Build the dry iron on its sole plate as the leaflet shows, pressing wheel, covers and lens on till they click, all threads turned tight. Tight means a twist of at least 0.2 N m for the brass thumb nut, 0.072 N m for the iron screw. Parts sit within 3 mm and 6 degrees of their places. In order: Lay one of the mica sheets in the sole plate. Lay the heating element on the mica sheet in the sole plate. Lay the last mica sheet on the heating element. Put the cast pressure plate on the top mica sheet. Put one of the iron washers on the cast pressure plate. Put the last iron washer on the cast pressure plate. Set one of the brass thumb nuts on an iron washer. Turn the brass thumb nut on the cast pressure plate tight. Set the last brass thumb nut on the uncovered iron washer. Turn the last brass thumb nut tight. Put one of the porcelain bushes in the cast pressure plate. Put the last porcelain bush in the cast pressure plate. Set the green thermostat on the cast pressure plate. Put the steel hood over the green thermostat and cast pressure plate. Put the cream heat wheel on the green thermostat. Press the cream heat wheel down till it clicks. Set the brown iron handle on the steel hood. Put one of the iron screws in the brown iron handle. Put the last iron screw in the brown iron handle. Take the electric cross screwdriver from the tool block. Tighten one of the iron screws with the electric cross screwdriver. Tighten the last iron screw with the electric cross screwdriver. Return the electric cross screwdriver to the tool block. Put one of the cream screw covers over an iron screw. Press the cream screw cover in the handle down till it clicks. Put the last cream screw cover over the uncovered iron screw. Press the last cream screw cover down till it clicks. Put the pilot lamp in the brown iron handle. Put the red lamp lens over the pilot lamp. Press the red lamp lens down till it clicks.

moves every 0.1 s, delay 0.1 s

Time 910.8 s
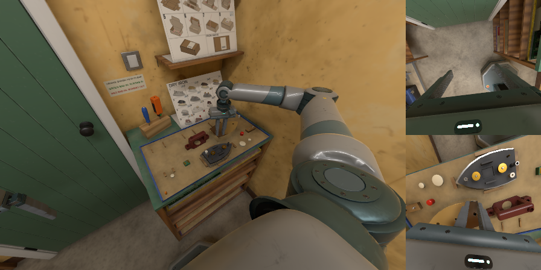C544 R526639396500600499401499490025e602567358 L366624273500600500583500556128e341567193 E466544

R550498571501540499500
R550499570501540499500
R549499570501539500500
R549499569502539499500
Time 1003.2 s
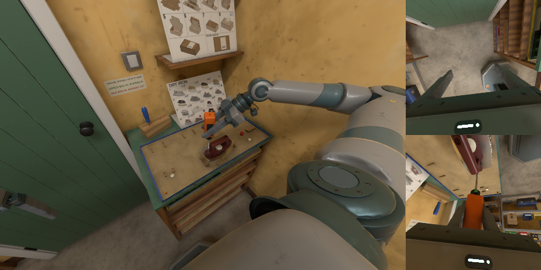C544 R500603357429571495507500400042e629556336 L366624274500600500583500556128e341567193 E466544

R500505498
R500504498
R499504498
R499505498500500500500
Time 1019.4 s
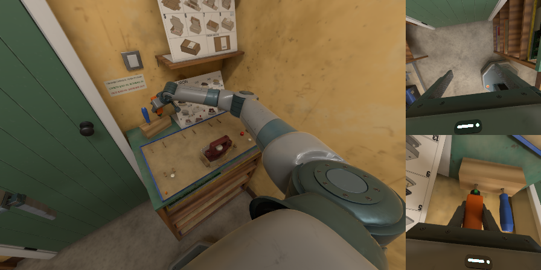C544 R425624434446569548435501424042e542577372 L366624273500600500583500556128e341567192 E466544

R502500499499500500522
hold
hold
R501499499
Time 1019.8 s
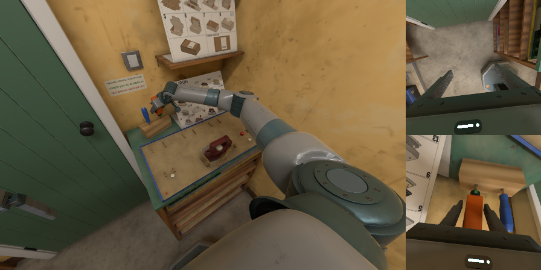C544 R426624434446570547435500424064e542577372 L366624273500600500583500556128e341567192 E466544

R506495495
R515488487
R526481478499500498500
R535478469497500496500
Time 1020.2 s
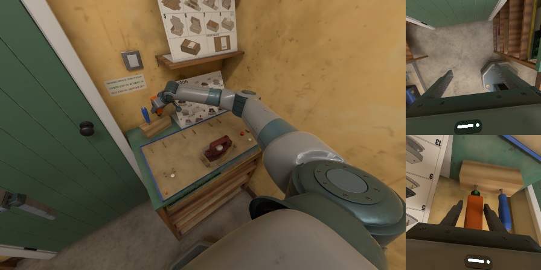C544 R428622431446570547435500424064e545577372 L366624273500600500583500556128e342567192 E466544

R540481466491500489500
R543488464481500479500
R543494463473500470500
R543496460469500465500e458460505
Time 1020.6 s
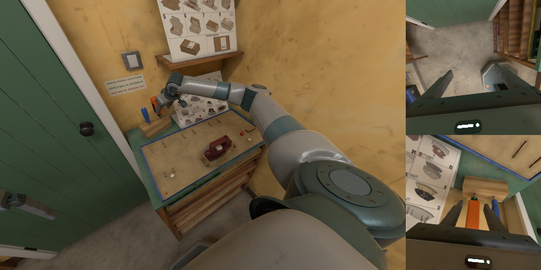C544 R441617421457582538434501425064e552571373 L366624273500600500583500556128e341567193 E466544

R545496460470498465465e458467502
R548495463473496468500e465474500
R557499469480491476500e490486501
R568507477488484485500
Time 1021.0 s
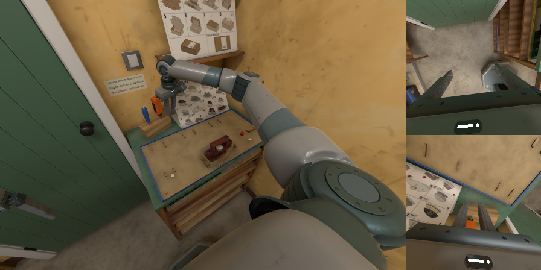C544 R456616409491599508436501423029e543560374 L366624273500600500583500556128e342567193 E466544

R580514484495477493500
R587517487498473497500
R589519488499472499500
R588519488499472499500
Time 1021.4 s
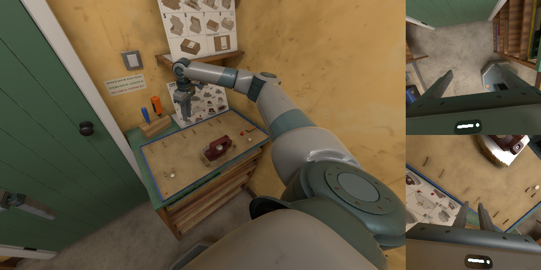C544 R481620404500600501458501409029e557560374 L366624273500600500583500556128e341567192 E466544

R588519488499471499500e578504479
R588519488499471499500e576502474
R588519487500471500500e575498469
R588519487500472500500
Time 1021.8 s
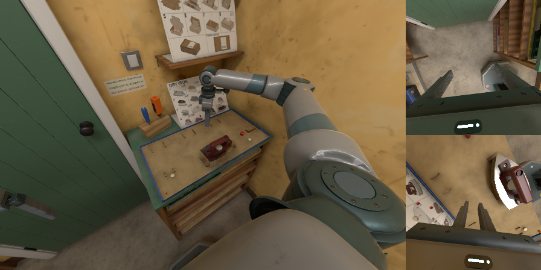C544 R510627400500600500489500401029e585562367 L366624273500600500583500556128e341567192 E466544

R588519487500472500500
R587518488499472500500
R587518488499471499500
R586518488500471499500
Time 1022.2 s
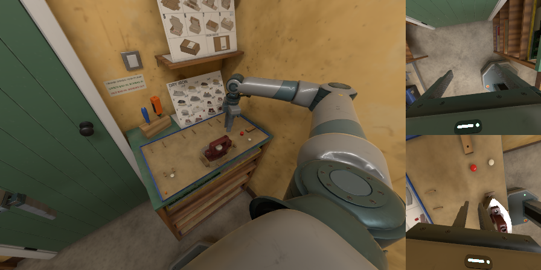C544 R539634396500600500522500402029e609561354 L366624273500600500583500556128e341567193 E466544

R580517488500473499500
R570515490500477500500
R552514493500483500500
R532515495500490500500
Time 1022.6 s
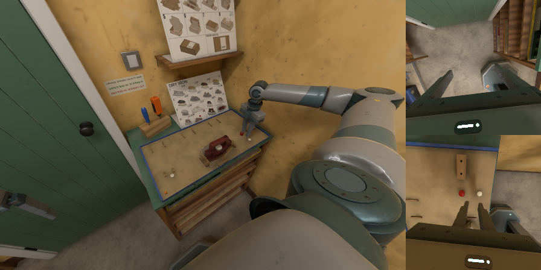C544 R564640393500600500549500413029e626558339 L366624274500600500583500556128e340567193 E466544

R515512497
hold
R501502499
hold
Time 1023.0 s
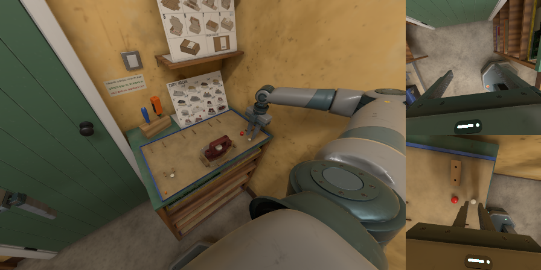C544 R570644392500600500555500416029e630557334 L366624274500600500583500556128e341567193 E466544

hold
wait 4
R498499499
hold
hold
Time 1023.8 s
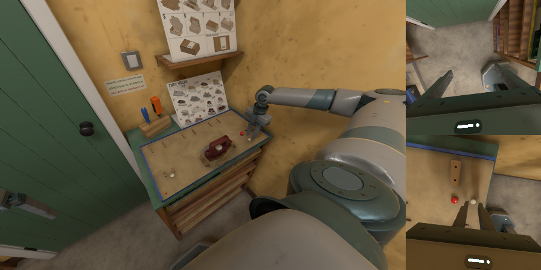C544 R570644392500600500555500416029e630557335 L366624274500600500583500556128e341567193 E466544

hold
hold
R500508499
R499517499
R499522499500499500500
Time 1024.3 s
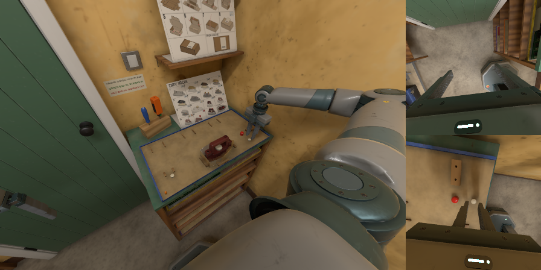C544 R570644393500600500555500416029e630557335 L366624274500600500583500556128e341567193 E466544

R500520499
R500513499
R500506499500500500480
hold
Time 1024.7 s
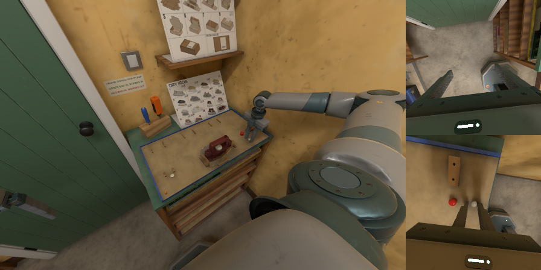C544 R569651392500600500555500417029e628558336 L366624274500600500583500556128e341567193 E466544

R500498499
hold
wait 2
R500486499
R500471499
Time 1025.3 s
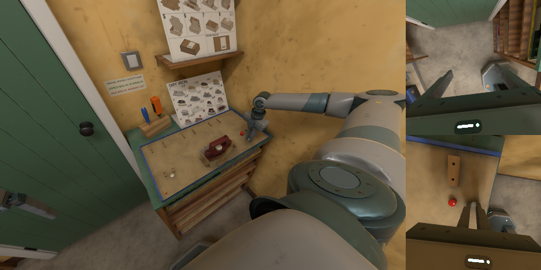C544 R569652393500600500555500417016e628559336 L366624274500600500583500556128e341567193 E466544

R500450499
R500434498
R500422499
R499419498
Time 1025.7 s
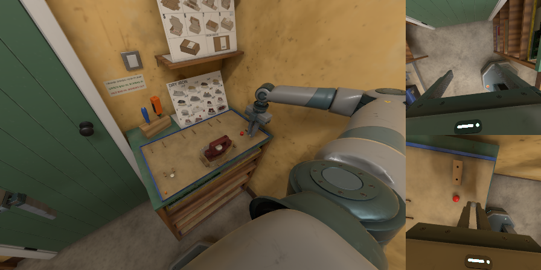C544 R569638393500600500555500417016e630556334 L366624273500600500583500556128e341567193 E466544

R492426494
R482437488
R464456478
R447474470
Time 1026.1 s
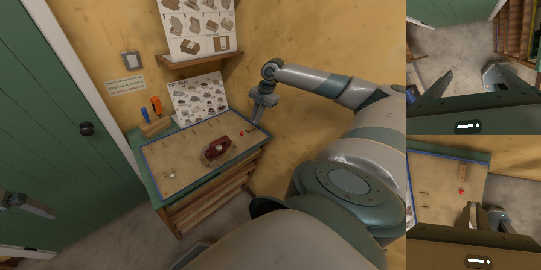C544 R567614391500600500555500417016e630554334 L366624274500600500583500556128e340567193 E466544

R435489463e473501530 Le500500502
R429496460500500500500
R428499458
R427499457
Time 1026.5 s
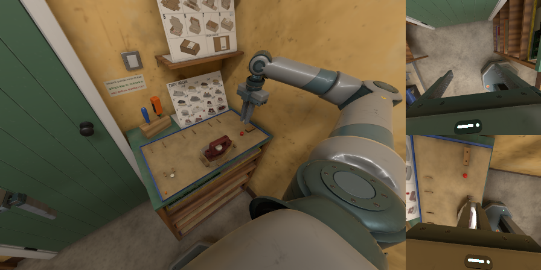C544 R548608381501600500555500417016e622555343 L366624274500600500583500556128e341567193 E466544

R427500457
R428500458e441503542
R432504460e438501539
R438510464e441504533
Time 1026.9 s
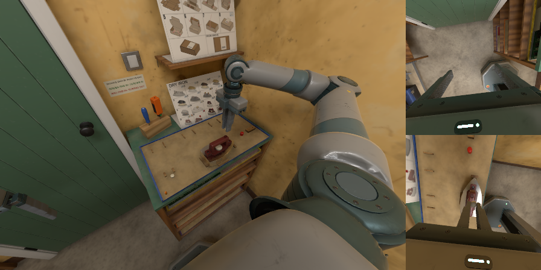C544 R524608367501600501555500417016e606556356 L366624274500600500583500556128e341567193 E466544

R454524472
R471537482
R487547490
R496548496
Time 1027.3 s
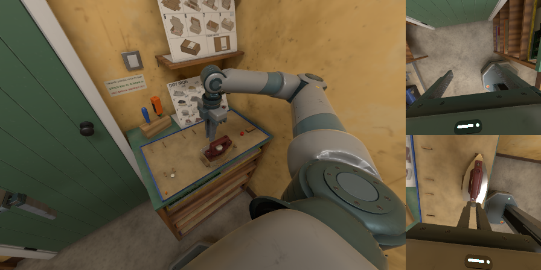C544 R507614358501600500555500417016e590559365 L366624273500600500583500556128e341567193 E466544

R499539498
R500528499
R500515499
hold
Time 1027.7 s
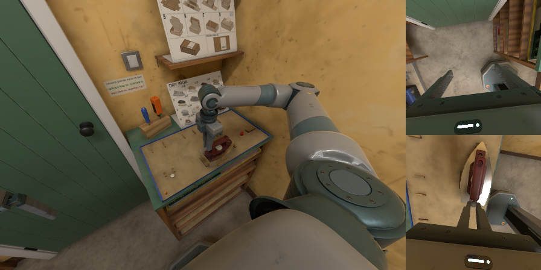C544 R505628357500600500555500417016e589566365 L366624273500600500583500556128e341567193 E466544

hold
hold
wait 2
R502499500
hold
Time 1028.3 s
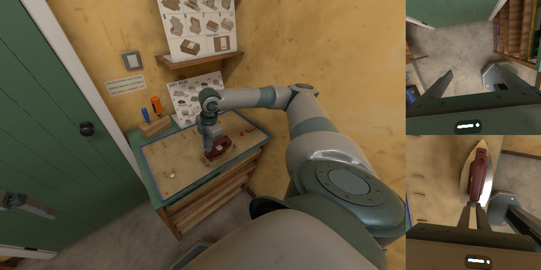C544 R505630357500600500555500417016e590566365 L366624273500600500583500556128e341567193 E466544

hold
hold
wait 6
R500504499
R500509499
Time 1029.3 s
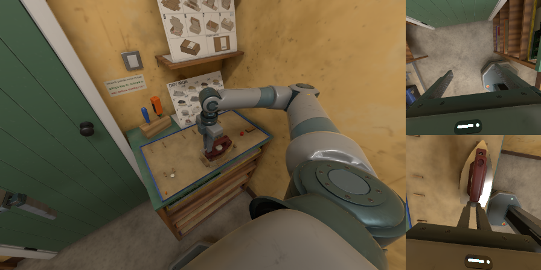C544 R505630357500600500555500417016e590566365 L366624273500600500583500556128e341567193 E466544

R500510499
R500508499
R500505499
R500504499
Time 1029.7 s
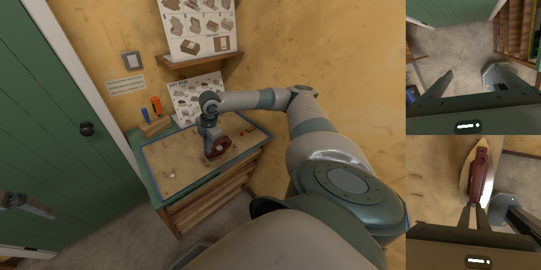C544 R505633357500600500555500417016e590568365 L366624273500600500583500556128e341567193 E466544

R501503499
R501503499
R501502500
R500502500
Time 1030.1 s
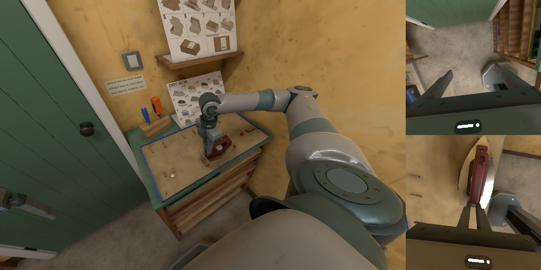C544 R505635357500600500555500417016e590568365 L366624273500600500583500556128e341567193 E466544

hold
hold
R501500499
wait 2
R501500499500500500510
R501499499500500500506
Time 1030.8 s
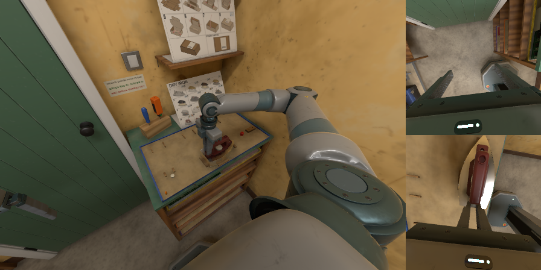C544 R505635357500600500555500417016e590569365 L366624273500600500583500556128e341567193 E466544

hold
hold
R500497499
R500493499
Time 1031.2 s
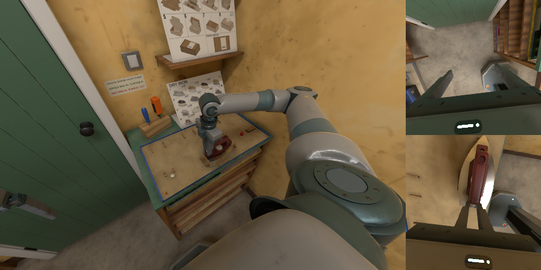C544 R505635357500600500555500417022e590569365 L366624273500600500583500556128e341567193 E466544

R500489499
R501488499
R501490499
hold
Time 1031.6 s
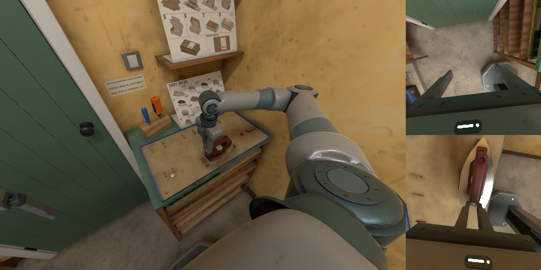C544 R505632357500600500555500417022e590568365 L366624273500600500583500556128e341567193 E466544

R501498500500500500478
R501501500
R500503500
R500505499
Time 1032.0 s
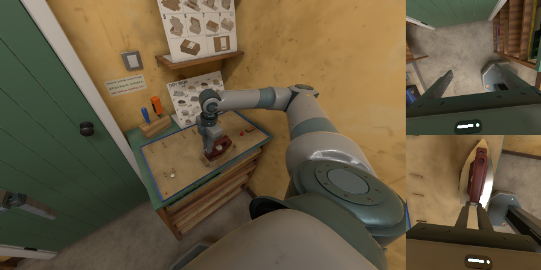C544 R505632357500600500555500417022e590567365 L366624273500600500583500556128e341567193 E466544

R500506499
R501507499
R501508499
R501510499
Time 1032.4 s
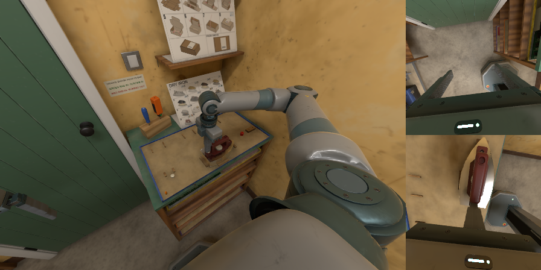C544 R505633357500600500555500417000e590568365 L366624273500600500583500556128e341567193 E466544

R501513499
R501516499
R501518499
hold
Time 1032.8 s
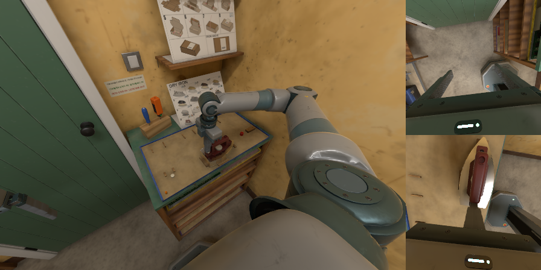C544 R505634358500600501555501417000e589569366 L366625274500600500583500556128e341567194 E466544

hold
hold
R501508499e502500500
R500500498499499500529
R492500494499497500500
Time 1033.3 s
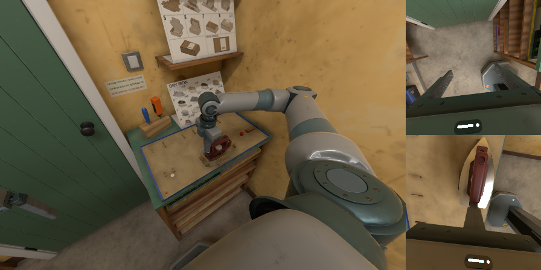C544 R505634358500600501555501417000e589569366 L366625274500600500583500556128e341567194 E466544

R480502487499494501500
R464504478500490501500
R452506471500486501500
R442509466500483500500
